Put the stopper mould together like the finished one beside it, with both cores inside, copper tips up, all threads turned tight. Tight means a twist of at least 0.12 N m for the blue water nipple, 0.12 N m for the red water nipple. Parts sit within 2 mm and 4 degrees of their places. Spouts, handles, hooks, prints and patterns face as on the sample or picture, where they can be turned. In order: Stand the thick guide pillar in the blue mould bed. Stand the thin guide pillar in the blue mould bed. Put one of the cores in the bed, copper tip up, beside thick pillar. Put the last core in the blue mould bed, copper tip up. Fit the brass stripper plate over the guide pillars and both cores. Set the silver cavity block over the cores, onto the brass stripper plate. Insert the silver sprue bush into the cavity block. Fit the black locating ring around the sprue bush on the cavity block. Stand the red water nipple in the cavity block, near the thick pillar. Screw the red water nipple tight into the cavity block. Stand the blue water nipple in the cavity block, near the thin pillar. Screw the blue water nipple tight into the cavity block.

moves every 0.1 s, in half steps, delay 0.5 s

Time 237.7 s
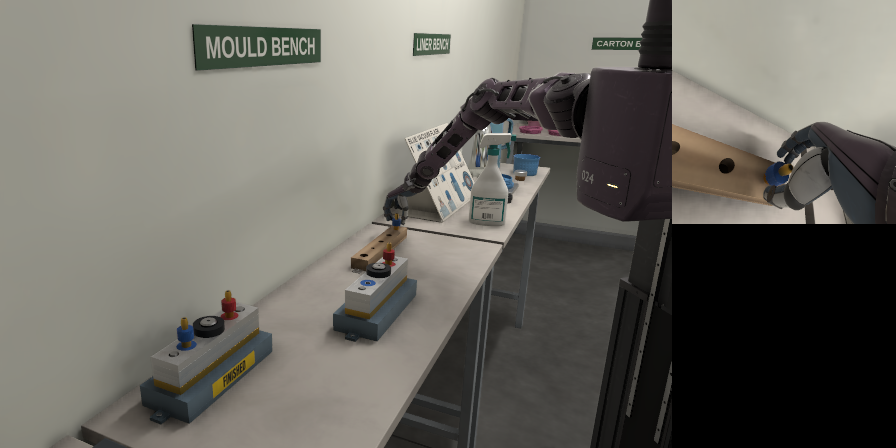C518 R544623634500600500432500573036t512515605i520564605m505564606r492534555l482533550e593532582

Rt500507499i500495500m500494499
hold
Rm500495500
Rt500504500i500495500m500496500
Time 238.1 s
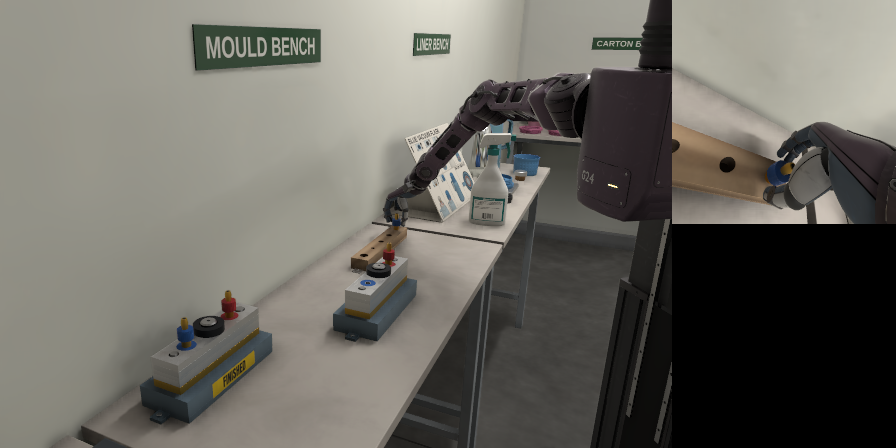C518 R544623634500600500432500573037t512515605i520564605m505564606r492533556l482533550e592533582

Ri500495500m500496500
Rt500503500m500495500
Rt500499500i500495500m501500500
Ri500495500
Ri500495500
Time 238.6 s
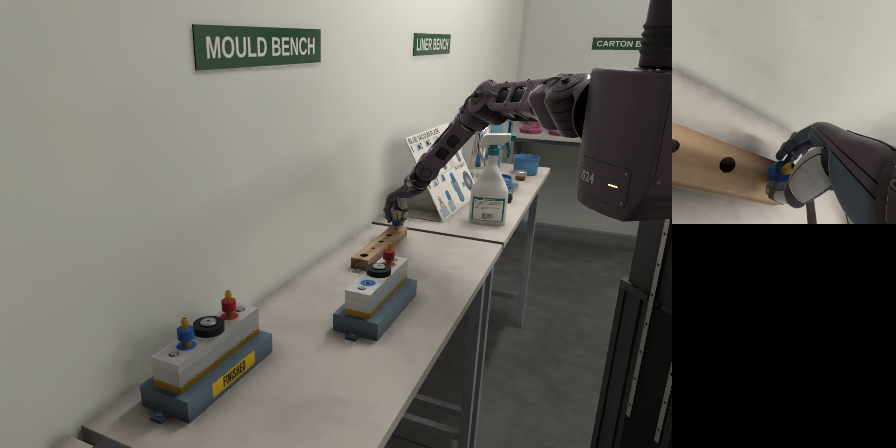C518 R544623634500600500432500573026t512521604i520560605m505559605r492533556l482533550e592533582

Rt501506499i500499499m500497499
Rt501510498i499499499m499495499r500500498l500500498
Rt501508498i499500499l501500498
R501490493i499498499r500500497
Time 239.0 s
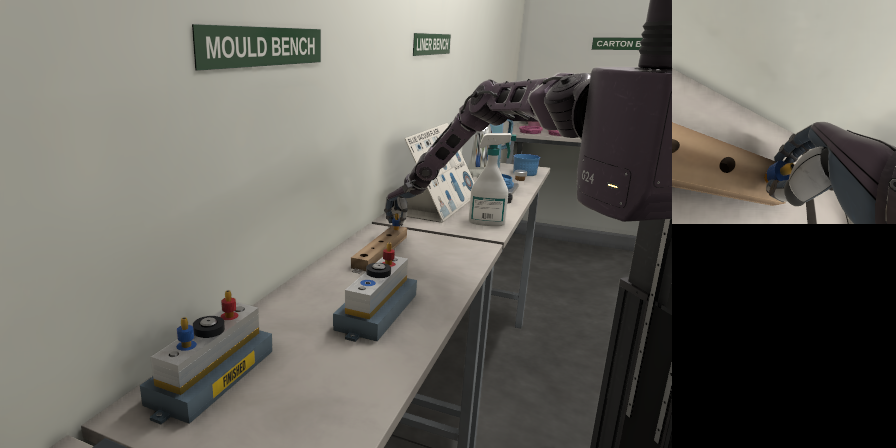C518 R544623634500600500432500573021t513522605i520555605m505556606r492533556l482533550e592533582

R500478491t500507499i500496499m500495499l501500498
R498472480500492500500t500508498m500495498r500500498
R495472464500482500500i500495499r500500498l500500498
R491476443500472500500t500510498m500494498r500500498l500500498
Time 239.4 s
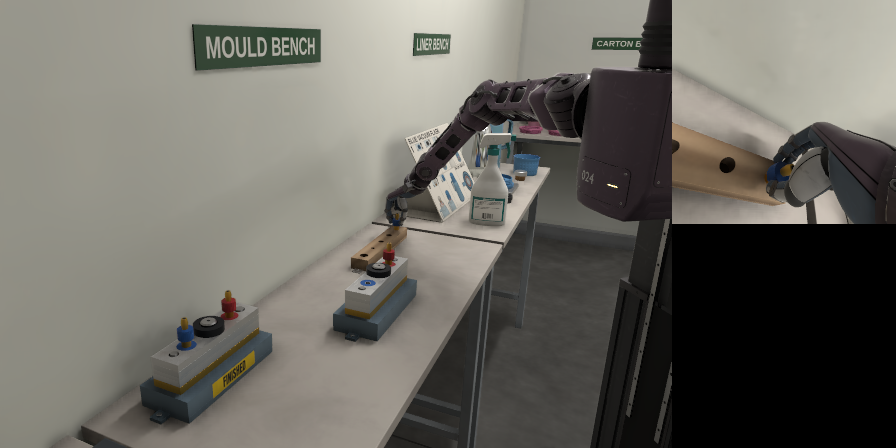C518 R544623634500600500432500573020t513522604i520553605m505556605r492533555l482533550e592533582

R488476431500466500500t500511497i499495499r500500498
R486476423500460500500t501513497m500493498r500500498l500501498
R485478421500460500500i499494498r500500498
R485480421500460500500r500501498l500501498
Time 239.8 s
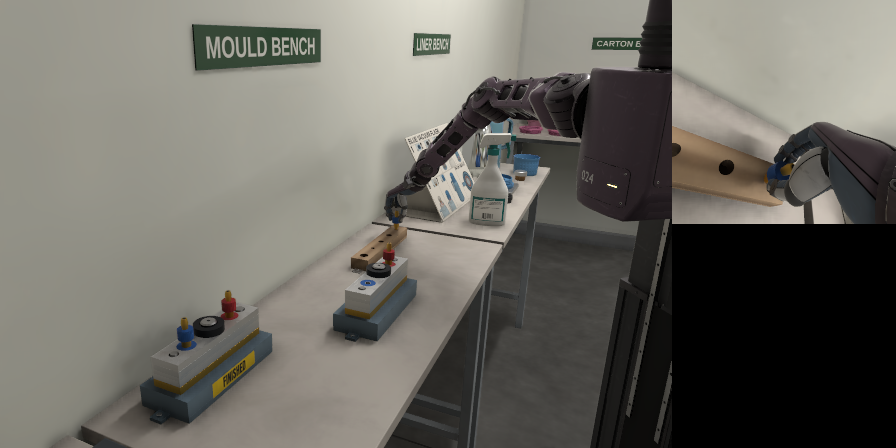C518 R544620633500600500429500571019t513523604i520553605m505555605r492533552l483533547e596529583

R485480421500458500500m500493497
R485480421498458501500
R485480421498458501500
R485480421498458501500r500501499l500501499
